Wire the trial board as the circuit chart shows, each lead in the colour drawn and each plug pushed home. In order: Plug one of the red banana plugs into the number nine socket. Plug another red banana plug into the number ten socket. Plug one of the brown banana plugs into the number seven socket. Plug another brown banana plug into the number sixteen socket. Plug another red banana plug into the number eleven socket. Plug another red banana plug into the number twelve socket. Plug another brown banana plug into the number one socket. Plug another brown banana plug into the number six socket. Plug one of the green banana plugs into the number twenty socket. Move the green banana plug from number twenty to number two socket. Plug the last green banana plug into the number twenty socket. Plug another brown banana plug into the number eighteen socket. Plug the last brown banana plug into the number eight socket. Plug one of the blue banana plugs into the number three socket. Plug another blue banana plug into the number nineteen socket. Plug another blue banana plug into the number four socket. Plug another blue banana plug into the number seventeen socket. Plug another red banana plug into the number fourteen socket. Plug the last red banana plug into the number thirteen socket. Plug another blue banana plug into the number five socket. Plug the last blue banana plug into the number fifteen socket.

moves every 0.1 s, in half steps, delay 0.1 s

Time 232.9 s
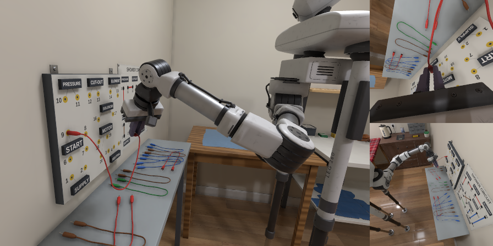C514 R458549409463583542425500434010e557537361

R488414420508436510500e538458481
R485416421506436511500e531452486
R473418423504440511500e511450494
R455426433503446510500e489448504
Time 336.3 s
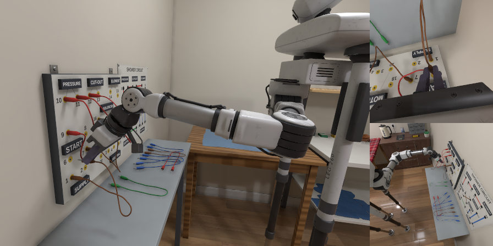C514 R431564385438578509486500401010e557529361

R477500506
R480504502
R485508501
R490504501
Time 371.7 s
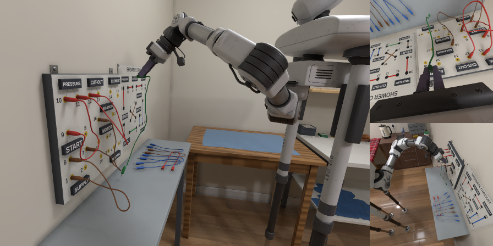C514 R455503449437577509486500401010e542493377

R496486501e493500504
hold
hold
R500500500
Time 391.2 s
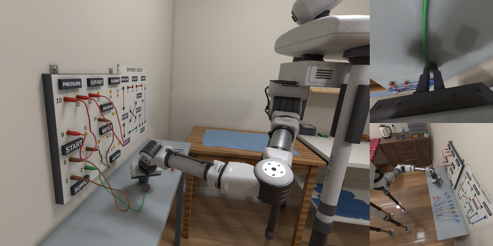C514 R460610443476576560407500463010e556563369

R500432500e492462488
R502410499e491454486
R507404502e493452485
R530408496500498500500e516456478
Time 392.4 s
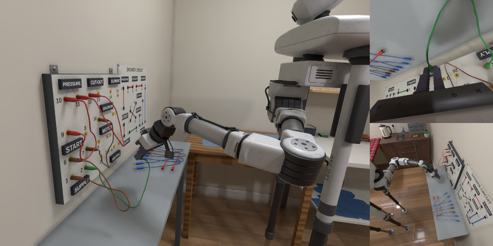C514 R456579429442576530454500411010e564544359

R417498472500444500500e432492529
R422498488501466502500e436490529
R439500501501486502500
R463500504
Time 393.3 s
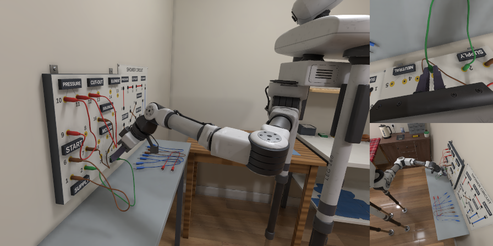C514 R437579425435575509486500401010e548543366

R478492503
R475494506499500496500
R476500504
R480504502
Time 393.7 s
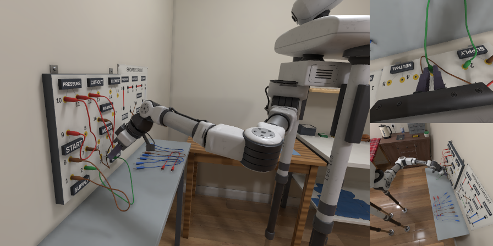C514 R433578426437577509486500401010e544541368

R486506502
R490502501
R492500501
hold
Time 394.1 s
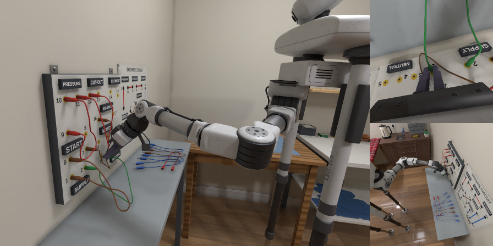C514 R430579426437577509486500401010e542541370

R496500499501498502500
hold
hold
R490498501
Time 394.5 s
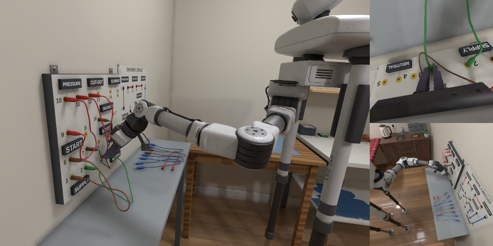C514 R430579426437577509486500401010e541541370

R482498502501500502500e491492505
R480500502502500506500
R475500502501500510500
R477500501500500506500
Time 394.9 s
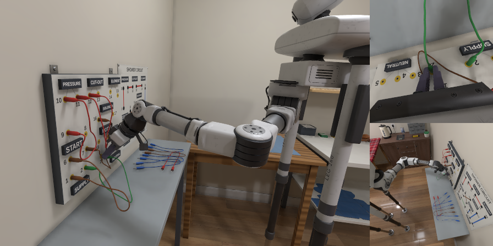C514 R428579427437577509486500401010e540541371

R473498502499500503500
R473498502499500504500
R479500501501500510500
hold
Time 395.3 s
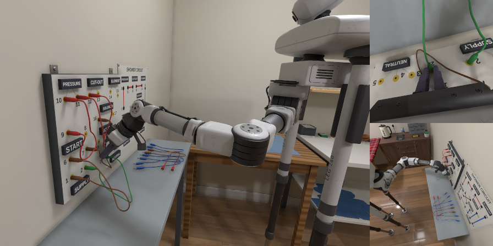C514 R426579427437577509486500401011e539540372

hold
R487500500501500504500
R492500501501500502500
R497500499500500500500
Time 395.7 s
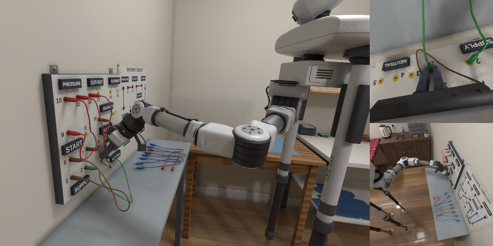C514 R426579427436576509486500401010e540541372

R502500499499500498500
R504500499
hold
hold
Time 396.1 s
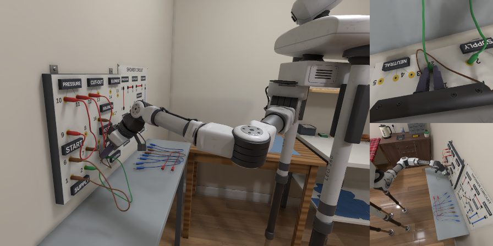C514 R426579427436576509486500401010e540541372

R504500499499500498515
hold
hold
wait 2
R500500500
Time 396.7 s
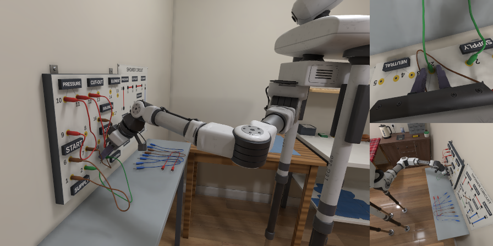C514 R427579426437577509486500401025e540541371

R512488498500500500494
R534464495
R565456491e542476467
R592466487e567482455
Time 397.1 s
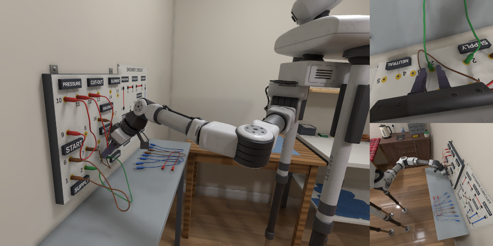C514 R430575426437577509486500401025e542540370

R610482483e580496455
R616492483e587504459
R618498489499502498500e593504461
R621500496499506496500e593502468
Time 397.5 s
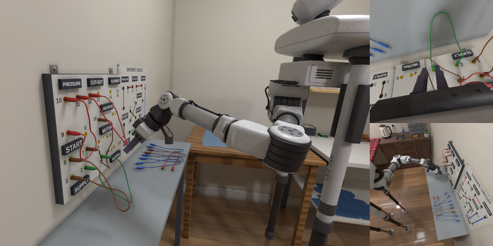C514 R452569423436576509486500401019e559538360

R612506520499516490500e569502479
R596514557497530484500e527490493
R574524590496542480500e482484504
R553530609493550477500e440484516
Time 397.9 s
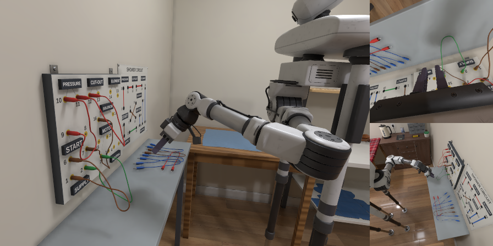C514 R476570428442580515474499403019e573537355

R541532617490554476500e409480530
R536530617487554479500e397478540
R535530615486554482500e394482549
R535528613484554482500e390482561
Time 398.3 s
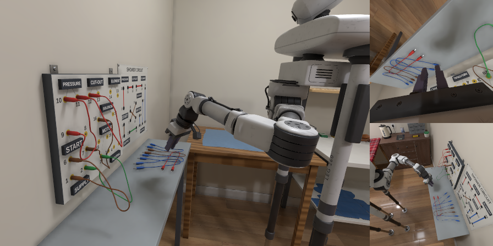C514 R486577452464589527439500420019e556533361

R534528611482554485500e388484577
R532528611480552485500e388484589
R532528610479552488500e394484602
R531526608478554490500e401486617
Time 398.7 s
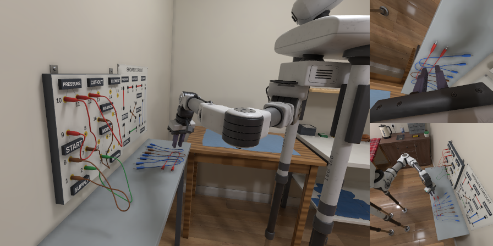C514 R493583477486596524413500451019e532529377

R531526608479554494500e414486623
R529526608480552496500e425490632
R527536601479548499500e439498634
R522554587481544500500e455508626
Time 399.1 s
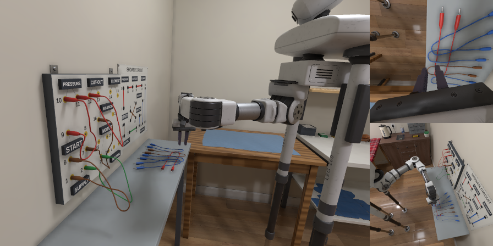C514 R500589501499599511401500490019e512526404

R516566562487532500500
R506562530494514502500
R501544508
R500522500
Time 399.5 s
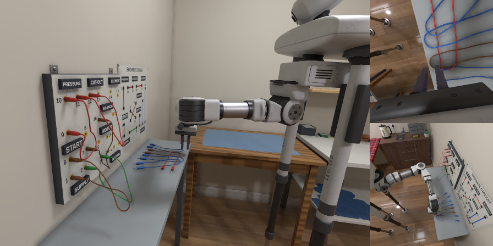C514 R504602514500600499401501514019e505530424

R500506500
R500500500500500500500
R500500500
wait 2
R501512497499500498500
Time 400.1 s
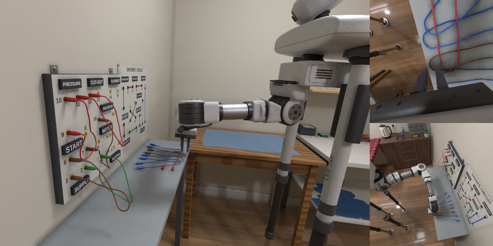C514 R504605514500600500401500514019e505532425

R501524497
R501530497501500497500
R502526499501500497500
R502516499
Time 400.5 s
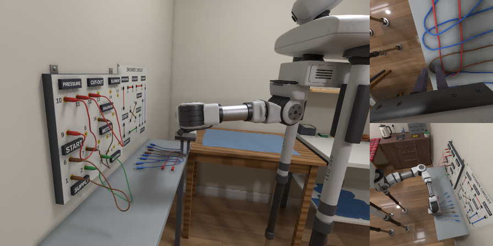C514 R504609514501600500401501514019e505535424

hold
hold
R500502500500500500497
R500502500500500500496
hold
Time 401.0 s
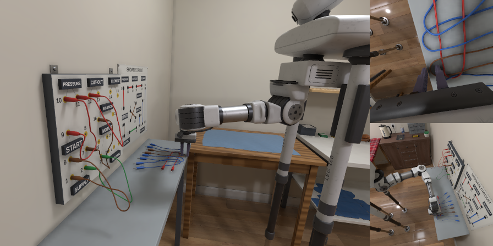C514 R504611514502600500401502514019e505536424

hold
R502502499499500498497
hold
R502502499500500500497
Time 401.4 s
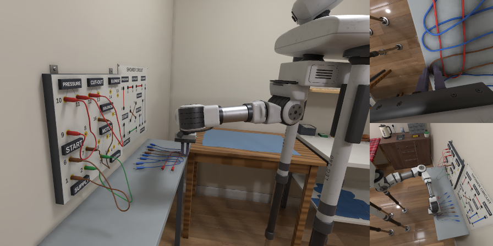C514 R504611514502600500401502514013e505536424

hold
R502502499499500498497
Re499492503
R502502499500500500497
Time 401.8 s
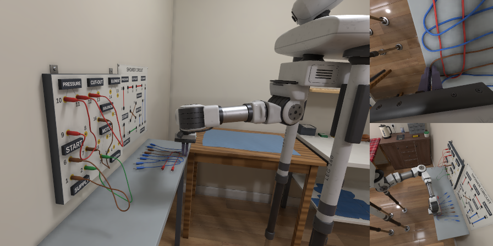C514 R504611514502600500401502513005e505536424

hold
hold
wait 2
R502502499499500498508
hold
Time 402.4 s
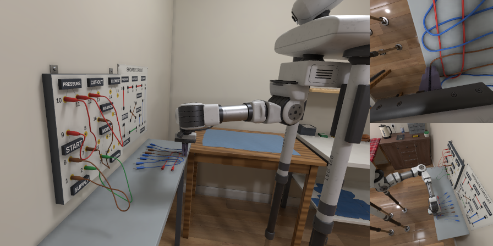C514 R504611514501600500401501514002e505535424

hold
hold
hold
hold
R494478502
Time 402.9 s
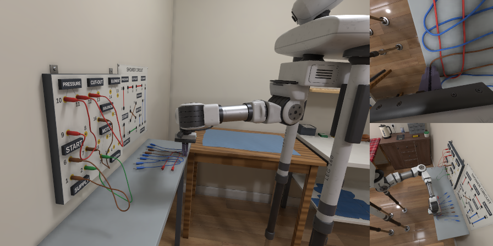C514 R504611514502600500401502514003e505535424

R488452502499500503500
R486438502
R484436503501500502500
R482430504504500501500e500464494
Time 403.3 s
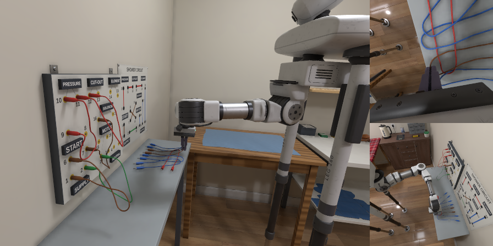C514 R502601514501600500401501513003e505531424

R480422502
R480418502504500501500
R480418504504500499500e503462497
R480416504504500499500e504458499
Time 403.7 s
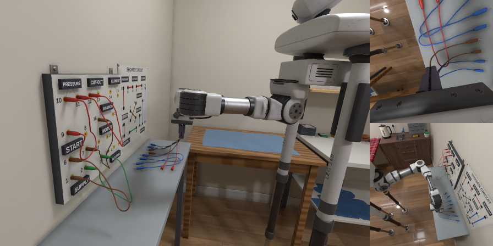C514 R497584515500600503401500514003e505523423

R484412501504502499500e505460496
R485410501504500501500
R489410499504500501500
R489408499504500499500e507458502
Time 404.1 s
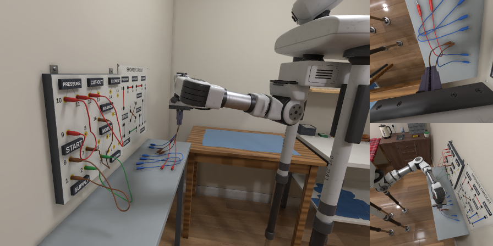C514 R493564515500600506401500514003e506515422

R491408499e508456504
R491406499502500499500e508458506
R491410499504500499500e508462506
R493426498e508468506
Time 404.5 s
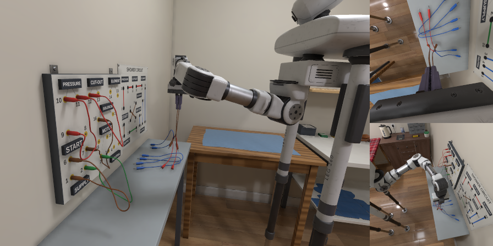C514 R491544515501600508401500514003e508506423

R496446499502500499500e506476506
R498470501
R498486501
hold
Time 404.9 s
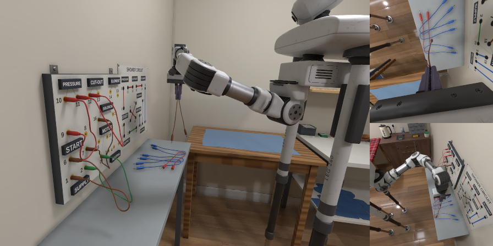C514 R490534514502600510401501514003e509500424

hold
R500500500
hold
hold
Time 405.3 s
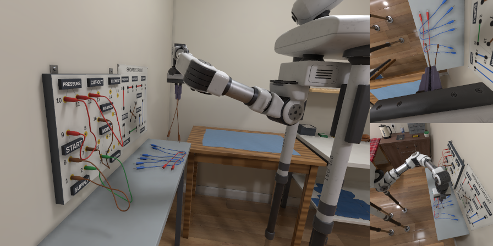C514 R490534514502600510401501514003e509500424

hold
hold
hold
hold
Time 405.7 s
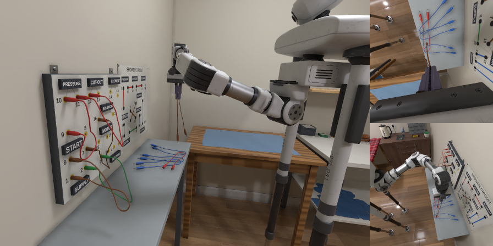C514 R490534514502600510401501514003e509500424

hold
hold
hold
hold
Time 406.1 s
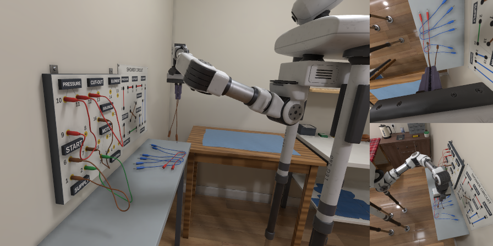C514 R490534514502600510401501514003e509500424

hold
hold
hold
hold
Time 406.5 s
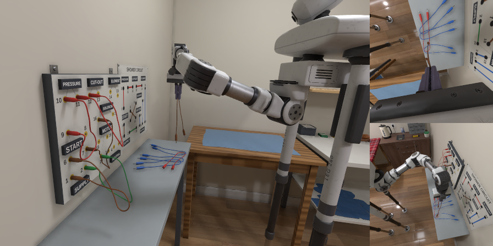C514 R490534514502600510401501514003e509500424

hold
hold
hold
hold
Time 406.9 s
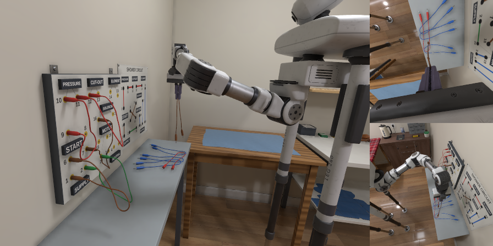C514 R490534514502600510401501514003e509500424

hold
hold
hold
hold
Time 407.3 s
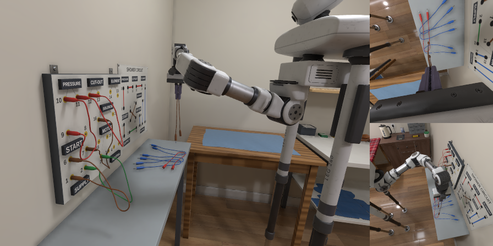C514 R490534514502600510401501514003e509500424

hold
hold
hold
hold
